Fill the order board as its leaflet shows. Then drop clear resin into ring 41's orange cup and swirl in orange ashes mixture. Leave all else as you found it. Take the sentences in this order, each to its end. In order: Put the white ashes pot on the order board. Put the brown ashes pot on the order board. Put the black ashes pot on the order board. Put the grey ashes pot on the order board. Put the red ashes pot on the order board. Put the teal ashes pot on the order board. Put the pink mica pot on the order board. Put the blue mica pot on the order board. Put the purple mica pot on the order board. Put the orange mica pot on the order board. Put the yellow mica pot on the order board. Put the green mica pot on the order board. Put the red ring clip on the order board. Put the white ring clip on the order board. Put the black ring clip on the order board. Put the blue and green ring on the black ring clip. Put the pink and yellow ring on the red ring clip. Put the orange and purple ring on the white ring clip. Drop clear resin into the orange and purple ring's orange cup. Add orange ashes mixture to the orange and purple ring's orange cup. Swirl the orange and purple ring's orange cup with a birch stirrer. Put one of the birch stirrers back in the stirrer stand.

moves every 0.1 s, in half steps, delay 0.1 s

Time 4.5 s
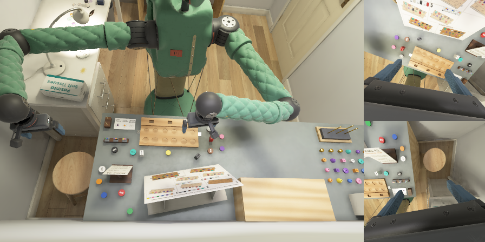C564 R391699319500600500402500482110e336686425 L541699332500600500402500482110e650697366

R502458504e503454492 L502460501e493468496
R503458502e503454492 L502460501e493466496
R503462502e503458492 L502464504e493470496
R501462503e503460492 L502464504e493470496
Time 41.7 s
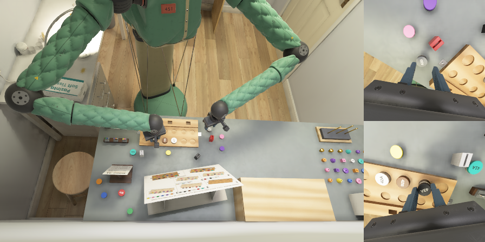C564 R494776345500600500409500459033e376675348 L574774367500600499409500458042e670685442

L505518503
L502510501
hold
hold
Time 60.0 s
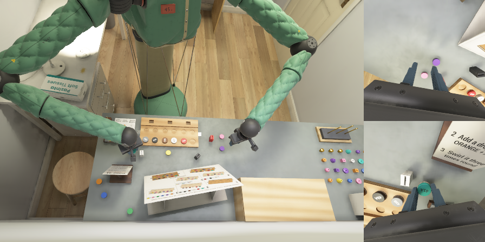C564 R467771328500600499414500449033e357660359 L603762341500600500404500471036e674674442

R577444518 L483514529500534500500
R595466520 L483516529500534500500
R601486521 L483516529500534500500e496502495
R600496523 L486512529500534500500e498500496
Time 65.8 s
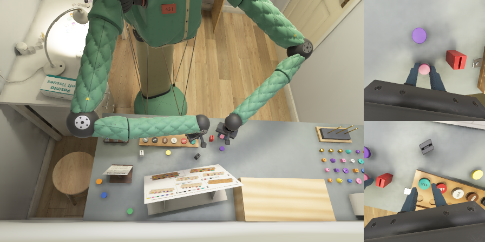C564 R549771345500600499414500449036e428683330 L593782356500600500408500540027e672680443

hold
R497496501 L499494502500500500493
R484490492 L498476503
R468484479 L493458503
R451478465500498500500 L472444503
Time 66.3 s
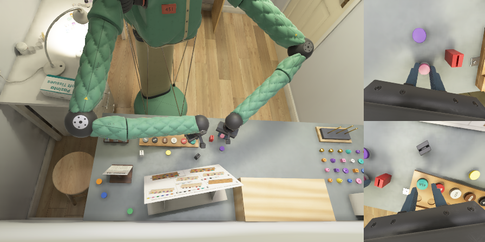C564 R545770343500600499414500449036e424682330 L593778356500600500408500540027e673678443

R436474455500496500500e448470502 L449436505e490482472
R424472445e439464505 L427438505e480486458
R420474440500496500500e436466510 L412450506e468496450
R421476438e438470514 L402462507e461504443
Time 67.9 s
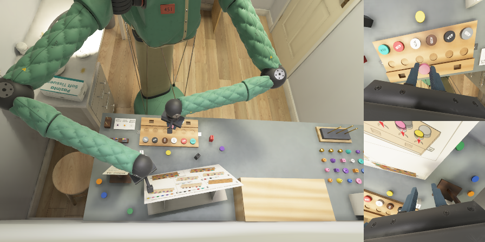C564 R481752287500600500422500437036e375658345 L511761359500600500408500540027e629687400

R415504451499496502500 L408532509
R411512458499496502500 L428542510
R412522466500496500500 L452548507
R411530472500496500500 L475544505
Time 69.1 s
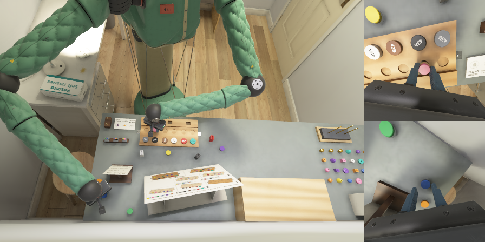C564 R435776270500600501426501433036e361660355 L493777360500600500408500540027e612698397

R502508501
R501500503
hold
hold
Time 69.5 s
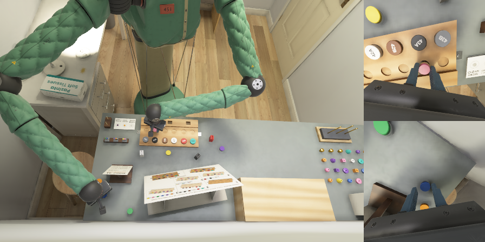C564 R435777270500600500426500433036e362661355 L494776360500600500408500540027e612698397

hold
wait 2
R505496503 L503498502
hold
hold
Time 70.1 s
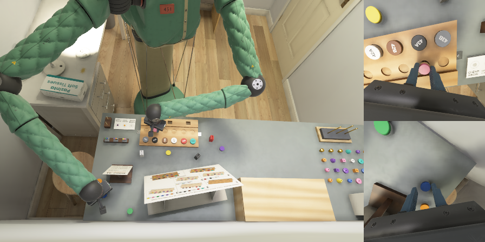C564 R436777270500600500426500432036e362661355 L494777360500600500408500540027e613698397

hold
R496500502 L501500503
R492508502 L501504503
R493516503 L501510503
R499520504 L501514503
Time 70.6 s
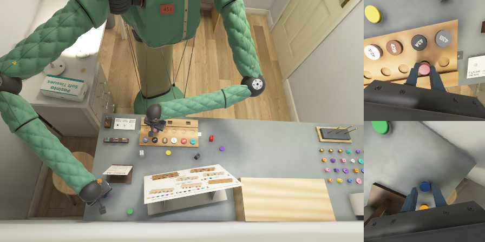C564 R434779270500600500426500433036e362662355 L494778360500600500408500540027e612699397

R502514504 L501510503
hold
hold
hold
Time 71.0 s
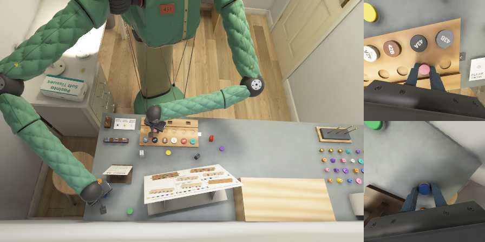C564 R434782270500600500426500433036e363663355 L494780360500600500408500540027e612699397

R501494503497500501485 L501498503499500502514
L501498503500500500509
R501496503500500500500
hold
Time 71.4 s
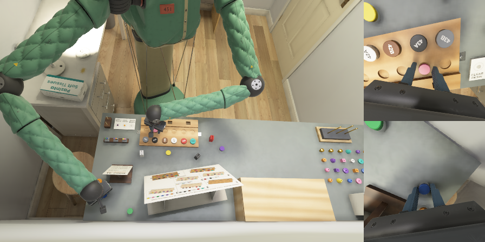C564 R434782270500600500426500433027e363663355 L494780360500600500408500540036e612700397

hold
hold
R503486502500500500493 L502486501
R506468502 L503470502e501484491
R519450503500502500504 L520456499e514474493
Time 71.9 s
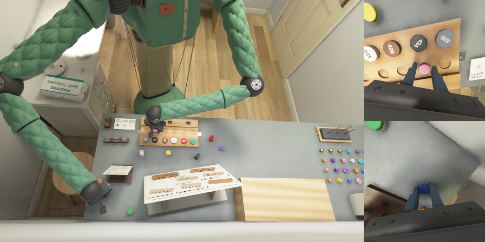C564 R435780270500600500426500433027e362662355 L494778360500600500408500540036e613698397

R540438505 L547452490e538468501
R560434506500504500500e527492474 L570456484
R575434509500504500500e533490469 L584464481
R584438515500504500500 L593470480
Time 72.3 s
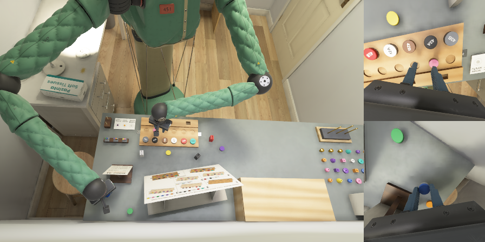C564 R445767271500600500425500434027e364658353 L505769358500600500408500540036e625690399

R585442520500506500500 L595476479
R585448528500506500500 L594478478
R584458539500506500500 L594482478e558472529
R581468551500506500500 L596486478e557472530
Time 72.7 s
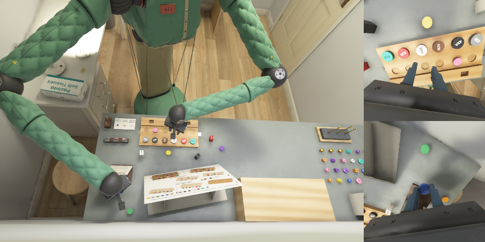C564 R463756276500600499422500437027e369657349 L526764353500600500408500540036e640684407

R575480564500506500500 L595490479e553476533
R570492575502506501500 L596494478
R561502581502506501500e525512483 L596496478
R556510585501506498500e524514485 L595500479
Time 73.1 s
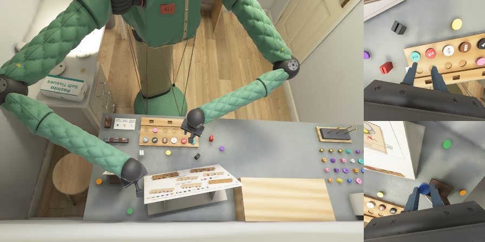C564 R479753291499600500419499441027e373658346 L547763348500600500408500540036e652679416

R553514586501506498500e523518487 L594504478
R550518588500506500500 L595508476
R551516586500506500500 L594512478
R554518589500506500500 L595516479
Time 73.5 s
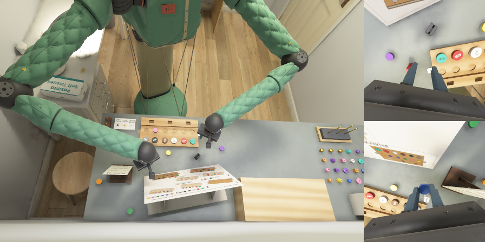C564 R490757309500600499416499445027e376662344 L568765343500600500408500540036e661676425

R552518588500506500500 L594520481e521494523
R551518586500506500500 L584524481
R553518586501504498500e547532480 L569528483
R552520585501504498500e550530478 L547532490
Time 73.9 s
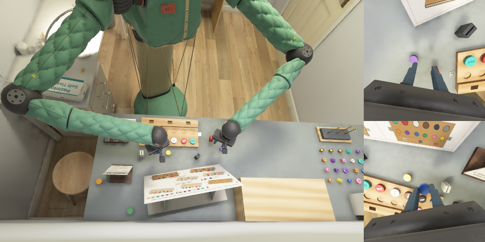C564 R501762328500600499414499449027e383668341 L588770338500600500408499540036e666676431

R552520585500506500500 L527530496
R552522585 L510522499
R552524585500504500500 L502512501
R550524581500504500500 L499506502
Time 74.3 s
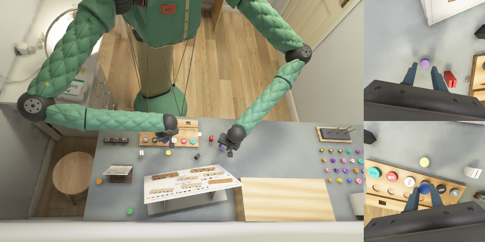C564 R513767346500600500412500452027e394676338 L593776337500600500408500540036e666678431

R543524569e557538487
R530524549501502498500e543528493
R519526529
R509520516500500500500 L499498504
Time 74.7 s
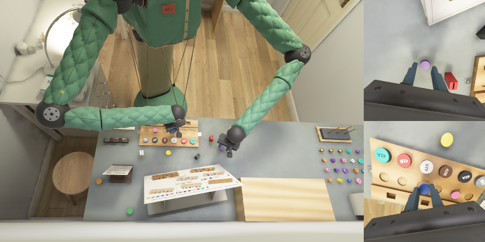C564 R521773359500600500411500454027e402683337 L593777337500600500408500540036e665678431

R503512507
R501506503
hold
hold
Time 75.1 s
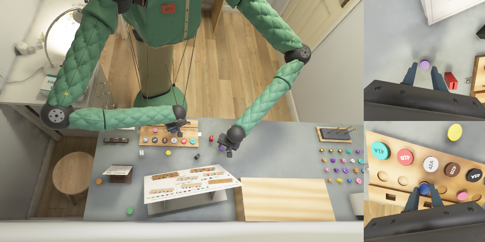C564 R521776360500600500411500454027e403684337 L593777337500600500408500540036e666678431

hold
hold
hold
R500498500
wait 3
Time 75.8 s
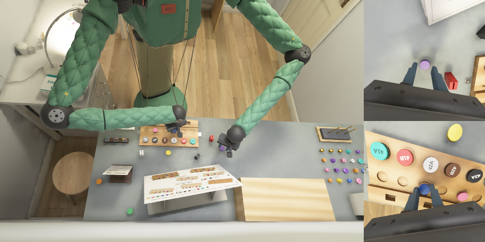C564 R521776360500600500411500454027e403684337 L593777337500600500408500540036e666678431

R501500503 L499508502
R499504504 L498518499
R501512503 L500520500
R501516503 L501516503
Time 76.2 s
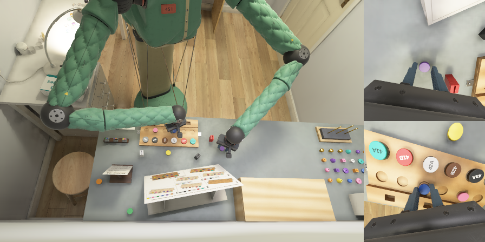C564 R521778360500600500411500454027e403685338 L592781337500600500408500540036e664680431

R501510503 L501508503
hold
hold
R502498501
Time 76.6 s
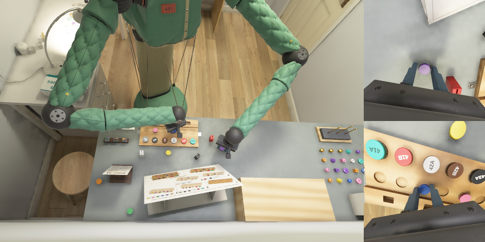C564 R521779360500600500411500454027e403686338 L592782337500600500408500540036e664681431

hold
hold
hold
R501496503
R501496503500500500500
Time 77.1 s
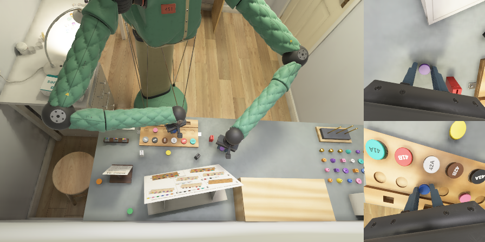C564 R521779360500600500411500454027e403686338 L592782337500600500408500540036e664681431

hold
hold
R501498503500500500515 L501496503500500500485
R501498503500500500509
hold
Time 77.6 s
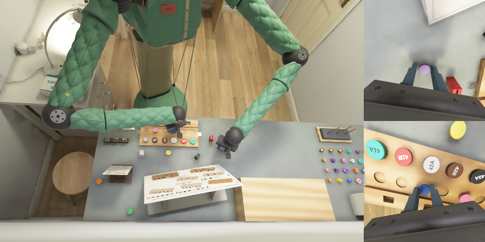C564 R521779360500600501411500454042e403686338 L592782337500600500408500540027e664681431

hold
hold
R497488501498500499500 L498486503498500499493
R493474496 L494466506
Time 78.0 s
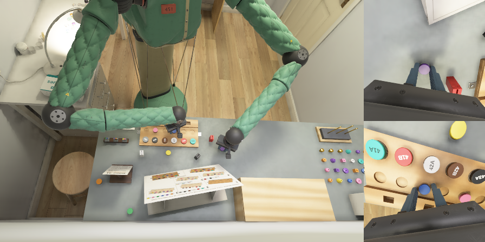C564 R521779360500600500411500454036e403685338 L592782337500600500408500540027e664681431

R475464483497500501500 L478448512500500500500
R453462469497498501500 L457442522
R434464459498494499500 L433446532
R422466455498488499500e427448519 L417454538e482494473
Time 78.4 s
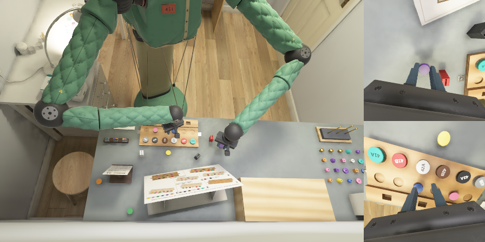C564 R512771354501600499412500452036e392678340 L583770341500600500408500540027e665677430

R413468454498484499500e424446524 L407464542e475498469
R412470456498482499500e423450533 L406472544e470506466
R412474463497482498500e423456540 L404482544e464516464
R413476469497480498500e425458544 L405492545e461522465
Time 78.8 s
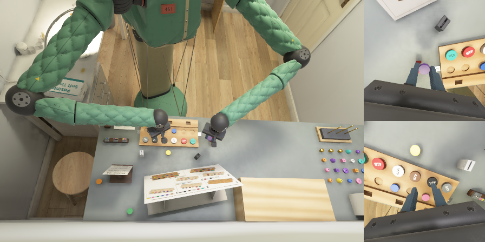C564 R495765345502600498418500442036e373667348 L565764348501600500408501540027e660678424

R408478468496480499500e426460550 L404504547e454532465
R407478470496480499500e429460553 L405516545e449536464
R409482471497478498500e435462555 L420526538e451538470
R408486468497478498500 L436534532e455540477
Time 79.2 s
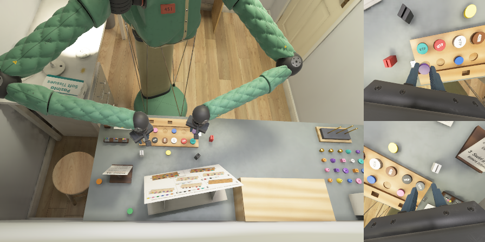C564 R475761337504600495428500430036e355657360 L544767357500600500408500540027e650684416

R408488465497478498500 L457538522e465534484
R413490464498478496500 L481534511
R415492458498478496500 L494524506
R415498451497478498500 L499516504
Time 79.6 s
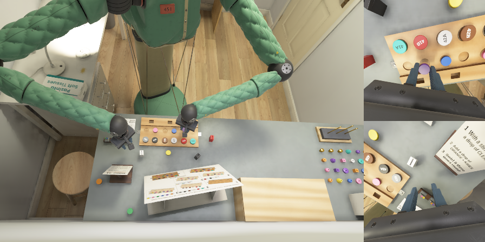C564 R452759327509599494443500418036e342650374 L536775360500600500408500540027e646690415

R422504444497478498500 L502508504
R429508436498480496500
R438514427498480496500 L502498501
R445520420498480496500
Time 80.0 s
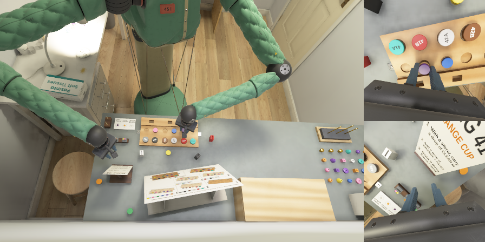C564 R438761315512599495455500411036e338648380 L536777361500600500408500540027e645691415

R456524418498480496500e523510469
R463528415497482498500e529512459
R473530422497484498500
R479532433497488498500
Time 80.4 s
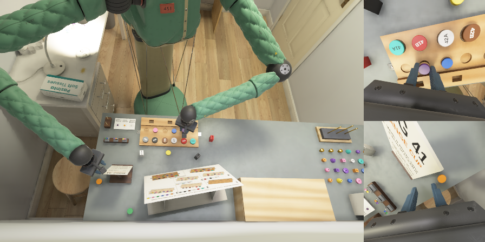C564 R428769294516599496470501405036e342650374 L536777360500600500408500540027e645691415

R489530455498492499500
R494528477498494499500
R500518493
R500510500
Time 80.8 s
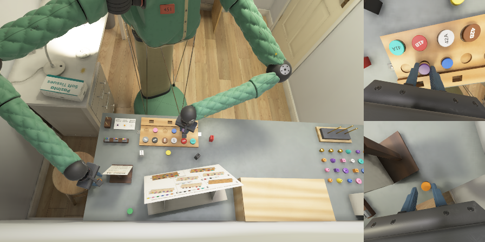C564 R426775287517598496475500403036e346653370 L536777360500600500408500540027e646691415

R501504503
hold
hold
R503498502
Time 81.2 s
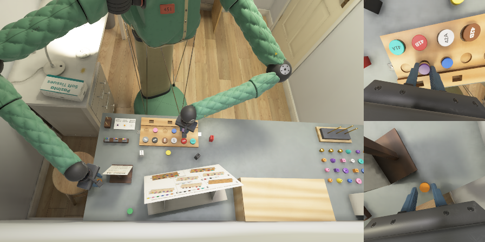C564 R426776287517598496475500403036e346653369 L536777360500600500408500540027e646691415

R503508502 L501500503
R503518502 L499504502
R501518503 L500510500
R501514503 L502514501
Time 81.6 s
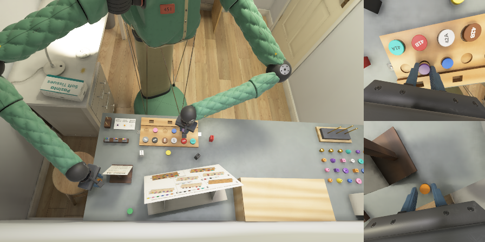C564 R427780286517598496475500403036e348655368 L536778360500600500408500540027e645691415

R501508503 L501510503
hold
hold
hold
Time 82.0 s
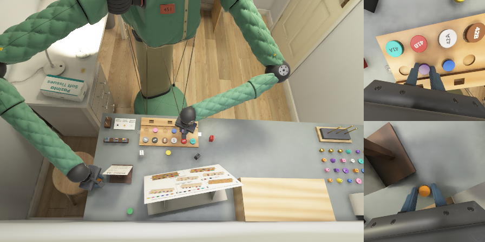C564 R427782286517598496475500403036e348655368 L536780360500600500408500540027e645692415

hold
R501496503500500500485 L501498503500500500514
L501498503497500501509
hold
L503498502500500500500
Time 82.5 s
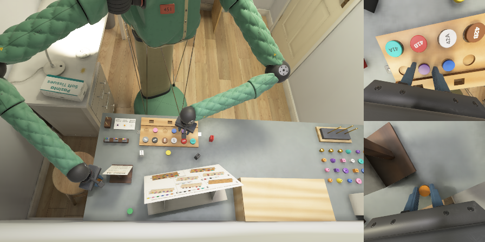C564 R427782287517598496475500403027e348655368 L536780360500600499408500540036e645692416

hold
R501496503500500500493
R501492503500500500504 L501494503
R501476506 L501480503500498500500
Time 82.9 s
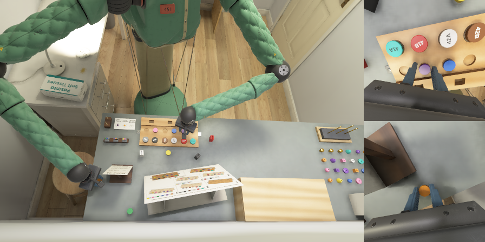C564 R427781287517598496475500403027e348655368 L536779360500600500408500540036e645692416

R504458512 L504462498500496500500
R507446536 L521452483500490500500e507474493
R513444559 L539452466500484500500e514470497
R522454579 L554462452500478500500e515478503
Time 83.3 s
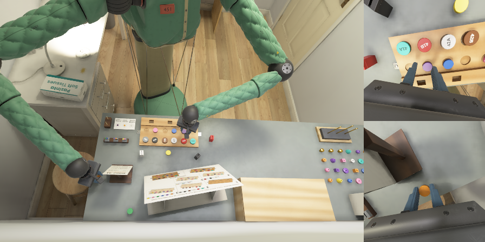C564 R429770295517598495475500403027e343650374 L542770355500600500405500531036e648687416

R533470591 L562474443500476500500e512486503
R544480596 L568478434500472500500e512486503
R552486592 L566480436500470500500e508490503
R563488585 L566480433500470500500e504490501
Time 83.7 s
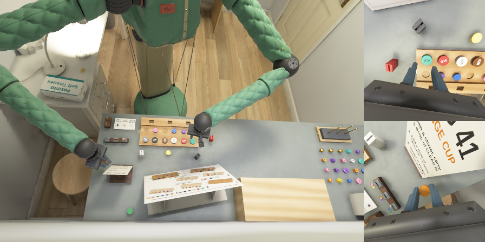C564 R438767315517598495475500403027e338648379 L556766341500600500401500510036e652683418

R573490577 L566482436500472500500e504488498
R582490569500502500500 L568482437498472499500
R590490560500504500500 L567482439498472499500
R594490550500510500500e544524445 L558482445499478502500
